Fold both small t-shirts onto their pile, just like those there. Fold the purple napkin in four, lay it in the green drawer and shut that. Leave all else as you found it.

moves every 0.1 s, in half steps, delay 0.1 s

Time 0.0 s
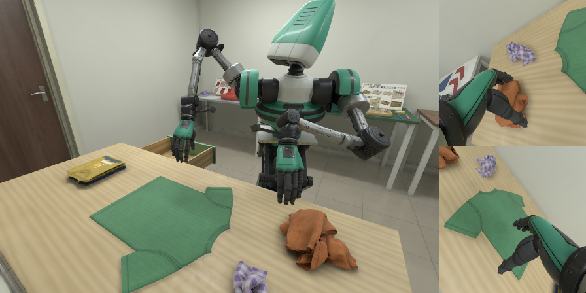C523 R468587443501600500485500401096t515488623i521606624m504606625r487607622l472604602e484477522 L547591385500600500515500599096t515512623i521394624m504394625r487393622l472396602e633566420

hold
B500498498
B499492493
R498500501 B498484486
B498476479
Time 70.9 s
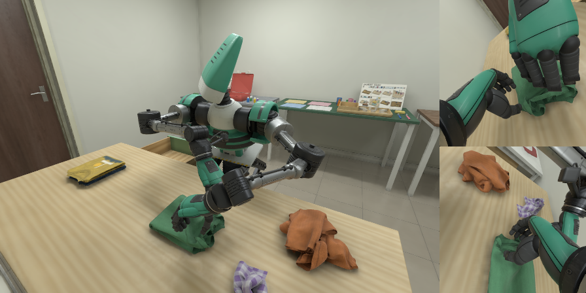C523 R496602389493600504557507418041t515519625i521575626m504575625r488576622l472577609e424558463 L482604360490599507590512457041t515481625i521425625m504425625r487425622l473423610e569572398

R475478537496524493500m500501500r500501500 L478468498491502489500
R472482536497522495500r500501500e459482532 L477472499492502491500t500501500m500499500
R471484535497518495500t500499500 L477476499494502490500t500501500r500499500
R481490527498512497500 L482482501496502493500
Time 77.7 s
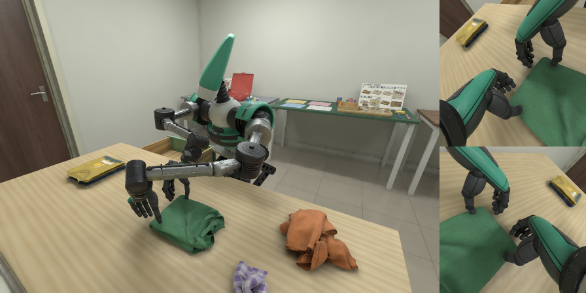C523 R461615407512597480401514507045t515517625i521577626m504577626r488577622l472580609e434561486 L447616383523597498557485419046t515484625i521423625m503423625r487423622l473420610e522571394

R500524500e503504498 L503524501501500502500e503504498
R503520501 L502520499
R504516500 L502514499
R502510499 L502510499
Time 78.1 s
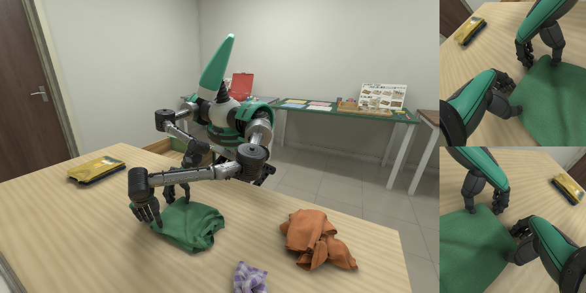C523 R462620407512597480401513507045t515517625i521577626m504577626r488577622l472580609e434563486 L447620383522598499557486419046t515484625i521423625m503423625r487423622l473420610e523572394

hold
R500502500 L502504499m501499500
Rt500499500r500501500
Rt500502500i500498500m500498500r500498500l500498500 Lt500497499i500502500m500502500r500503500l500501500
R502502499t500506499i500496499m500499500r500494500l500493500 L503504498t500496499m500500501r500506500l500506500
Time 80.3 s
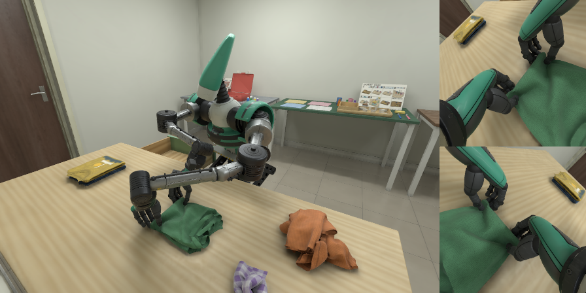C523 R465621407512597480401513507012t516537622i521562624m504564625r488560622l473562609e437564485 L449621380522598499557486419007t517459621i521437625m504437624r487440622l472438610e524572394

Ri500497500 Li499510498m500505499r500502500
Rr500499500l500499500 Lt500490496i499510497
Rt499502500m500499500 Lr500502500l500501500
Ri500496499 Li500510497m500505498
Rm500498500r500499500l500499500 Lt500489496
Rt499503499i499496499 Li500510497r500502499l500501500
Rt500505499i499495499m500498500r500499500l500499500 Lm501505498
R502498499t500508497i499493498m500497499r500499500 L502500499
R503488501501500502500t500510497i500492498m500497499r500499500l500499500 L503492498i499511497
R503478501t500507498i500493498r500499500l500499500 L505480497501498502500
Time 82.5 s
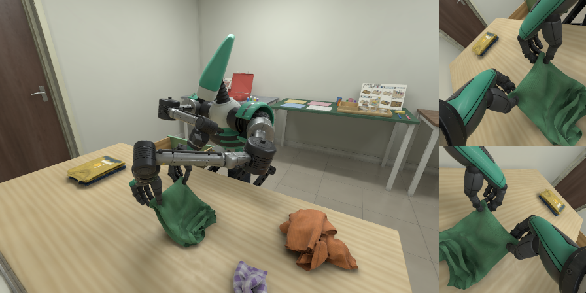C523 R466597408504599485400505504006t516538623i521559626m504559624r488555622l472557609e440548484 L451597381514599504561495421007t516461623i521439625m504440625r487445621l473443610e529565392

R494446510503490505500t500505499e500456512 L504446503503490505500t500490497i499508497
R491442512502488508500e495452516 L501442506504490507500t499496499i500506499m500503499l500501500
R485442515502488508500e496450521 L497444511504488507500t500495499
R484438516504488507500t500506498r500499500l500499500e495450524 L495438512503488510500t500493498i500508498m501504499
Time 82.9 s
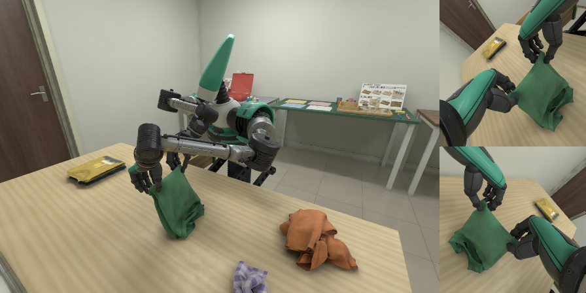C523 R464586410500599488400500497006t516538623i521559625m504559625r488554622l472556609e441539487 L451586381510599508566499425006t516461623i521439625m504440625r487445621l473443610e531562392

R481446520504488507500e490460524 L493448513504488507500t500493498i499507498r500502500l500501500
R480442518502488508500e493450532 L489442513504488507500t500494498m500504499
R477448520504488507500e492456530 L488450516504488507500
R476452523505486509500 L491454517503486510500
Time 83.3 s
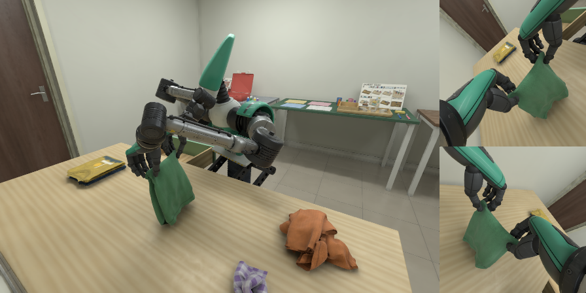C523 R460573413496599490401494488006t516539623i521559625m504559625r488553622l472555609e439528493 L449573384503599511573505431006t516461623i521440626m504441626r487446621l472444610e533559392

R471458526502480508500m500498499 L490460519503480510500
R462462526500476509500 L490462519502476508500t500493498
R455464530500474509500 L485464522499474507500t500490497i500508497m501504498
R450464533499472507500t500507498i500493498 L481464527499472507500t500493498i500506498l500501500
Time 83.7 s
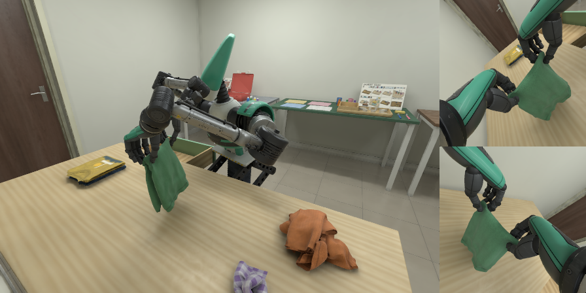C523 R453564418491599491404489474005t516539623i521559626m504559625r488553622l472555609e433522500 L447564388495599512581512442006t516462623i521440626m504441626r487447621l472444610e536557392

R446466535499472507500t499506498i500494498e448488566 L476466532500472509500
R443468537500472509500e450492570 L474468535500472509500
R441472538500472509500t500509497i499493497m500497499e449500572 L472474536500472509500t500492498i499507498
R440476536499474507500t499506498i499494498m500498499e452506570 L470476537500472509500t500493498
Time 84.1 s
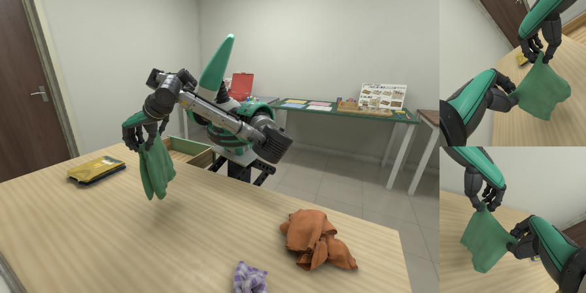C523 R441557425487599489412483455005t517539623i522559626m504559625r488553622l472555609e422520514 L442557395487599510590516460006t516462624i521440626m505441626r487447621l472445610e539555392

R438482533499474507500t500507497i499493498e453518568 L470482537500472509500t501491497i500508498
R437486531500474509500t499505498i500494498e454530565 L468488536499474507500t501492497i500507498r500501500e500488504
R439492530499476507500t499507498i500493498e457530563 L467494535499476507500e496486500
R440494529497478506500t499506499 L464494534498478508500
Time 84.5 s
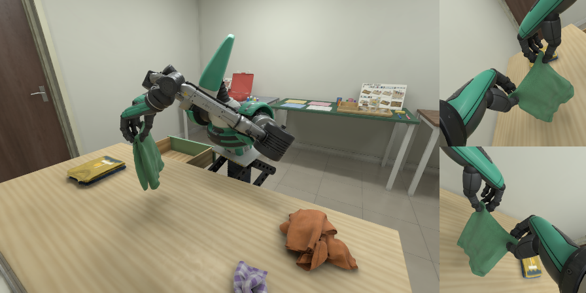C523 R428553432484598486424479438005t517539623i521559625m504559625r488553622l472555609e411523529 L435553402479598507595522480006t515462624i521440626m505441626r487447621l472445610e539553392

R442498528497480506500t499508498 L466496533497480506500t501490497i499508497m500505498
R442498528497482506500t500510496i499492497m500497499 L463496532497480506500t501493498i499507498m500504499
R441498526497482506500t499508497r500499500 L460498531497480506500
R440498524497482506500t500510496i499491497 L462498530497482506500t501491497i500507498
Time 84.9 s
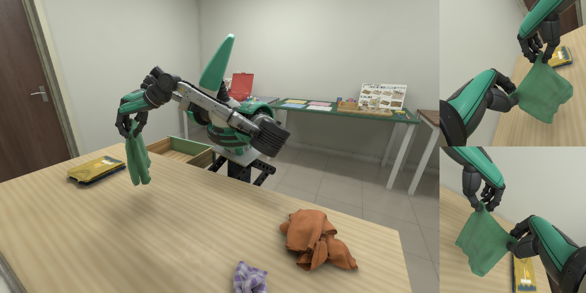C523 R415552438482597481436474428005t517539623i521559626m504559625r488553622l472555609e405530542 L426552410474596501596526495006t515462624i521441626m505441626r487447621l472445610e536551392

R439496523497482506500t500512496i499490497m500496499e489524554 L462498530497482506500t501492498
R441496522496482505500t500513495i499489497 L461498529496482505500t501490497m500505498l500501500
R443496521496484505500t500515494i499488496m500495498 L459498530496482505500t501488496i499509497e465478511
R443498521496484505500t500516493i500487495l500499500 L458498528497484506500t502486495i499510497m500506498r501501500
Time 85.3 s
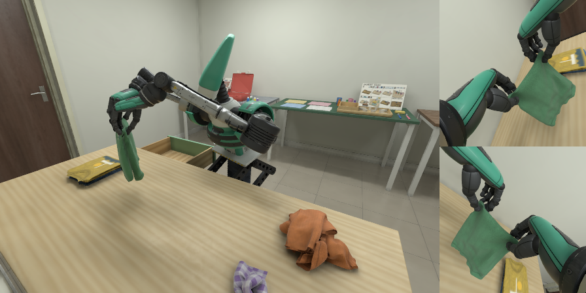C523 R402552442481595476448470420004t517540623i521559626m504558625r488553622l472555609e402536554 L417552416470595495595530507006t515462624i521441626m504442626r487447621l472446610e528548394

R442498519496484505500 L460498527497484506500t502484494i499511496m500506497
R444498518497484506500 L462500526496484505500t502482493i499512496m500507497
R445498517498486505500 L464500525496484505500t503481493r500501500
R449498515497486504500 L463500523497486504500
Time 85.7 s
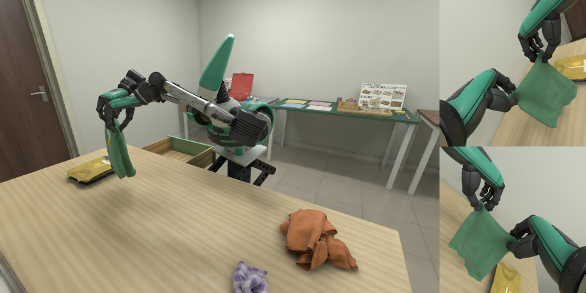C523 R390552446480594472460466415003t518540623i522559626m503558625r488552622l472554609e401542562 L408552422467594489592534518005t514461624i521441626m504442626r488448622l472446610e519544397

R451498514497488504500t499516494 L464498522497486504500i500513495
R452498513497488504500 L465500520497486504500m500508497l500501500
R455498514497488504500 L467500519497488504500r500501500
R457498513497490504500e500504512 L469500518497490504500
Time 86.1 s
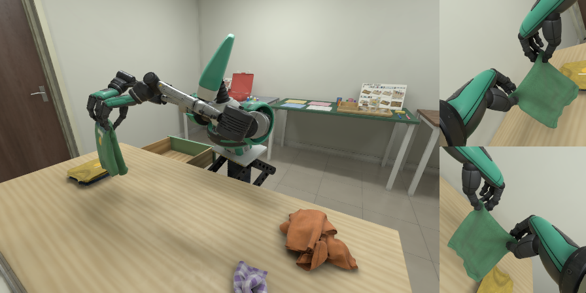C523 R379552449480593469470464412003t518540623i522559626m503558625r488552622l472554609e401545566 L400552426466593484589537527005t515461624i522441626m504441626r488448622l472447610e510542401

R460498511497490502500m501495498 L471500518497490504500i498513495
R465496508498492501500 L477500515497490504500
R480498505498496501500 L486500508t503481492e486490512
hold
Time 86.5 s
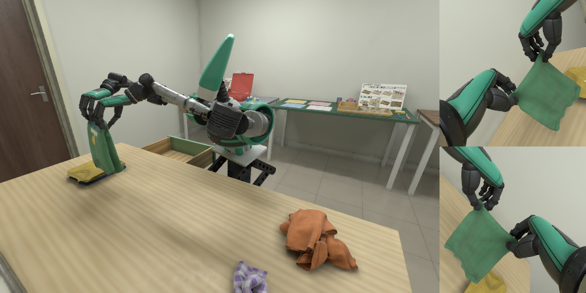C523 R371551451481592465477462411003t518540623i522559626m504558625r488552622l472554609e401547567 L393552430465592480586540533005t514461624i521441626m504442626r488449622l472447610e503541406

R500498500
hold
hold
hold
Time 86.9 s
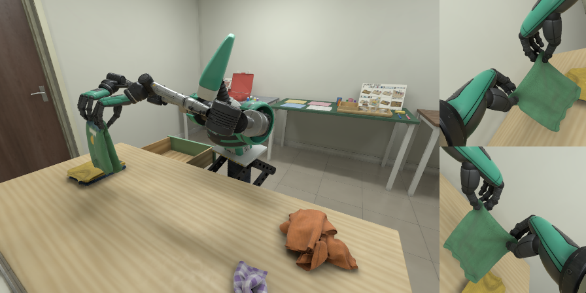C523 R370551451481592465478461411003t518540623i522559626m504558625r488552622l472554609e401547567 L393552431464591480585540533005t514461624i521441626m504442626r488449622l472447610e502540406

hold
hold
hold
hold
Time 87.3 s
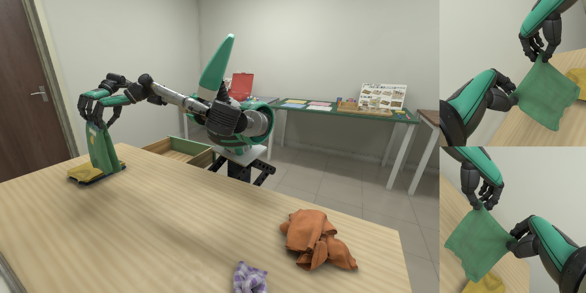C523 R370551451481592465478461411003t518540623i522559626m504558625r488552622l472554609e401547567 L393552431464591480585540533005t514461624i521441626m504442626r488449622l472447610e502540406

hold
hold
hold
hold
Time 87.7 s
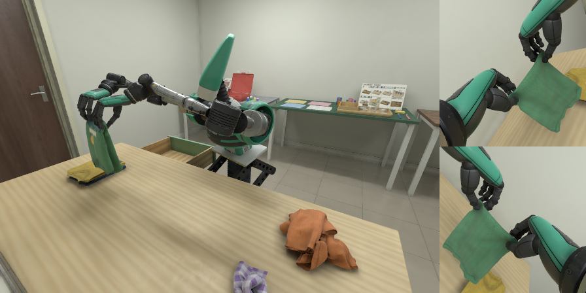C523 R370551451481592465478461411003t518540623i522559626m504558625r488552622l472554609e401547567 L393552431464591480585540533005t514461624i521441626m504442626r488449622l472447610e502540406

hold
hold
R478498501498498501500 L482500501498498501500
R455498502497494504500 L461500504497498502500
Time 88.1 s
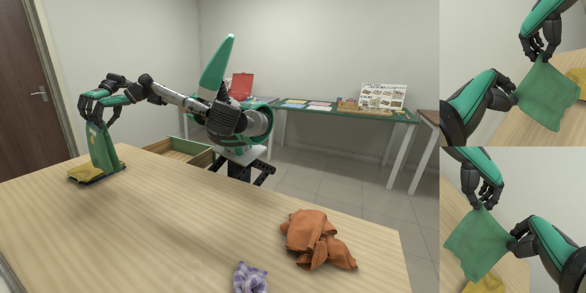C523 R370551451481592465478461411003t518540623i522559626m504558625r488552622l472554609e401547567 L393552431464591480585540533005t514461624i521441626m504442626r488449622l472447610e502540406

R445502504497494504500 L451504507495500503500
R446502503495494503500 L453504506495500503500
R449500503495494503500 L456502504496498505500i499514495
R451500502495494503500 L456500504496498505500
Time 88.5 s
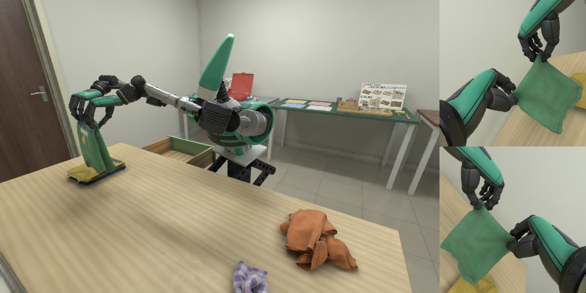C523 R359552452480590462483458411003t518540623i522559626m504558625r488552622l472554609e400549565 L383552432463590477584543533005t514461624i521441626m504442626r488449622l472447610e495540412

R451502502496494505500 L457502506496500505500
R451502502496496505500 L459504505496500505500
R453504501495496503500 L461504504496498505500
R454502500495494503500 L461504504496498505500
